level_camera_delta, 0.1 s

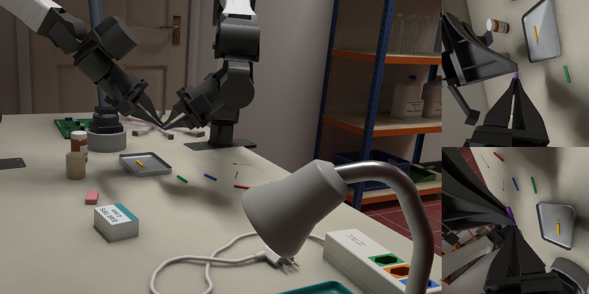R -111 222 932, 63 66 40, -63 74 -24, 2. L -92 220 912, -76 65 7, 64 76 -7, 5. Camera 339, 2 27 96, 100 -7 0

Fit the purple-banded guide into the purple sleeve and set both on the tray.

R499500502501499501498 L499501502501500500495
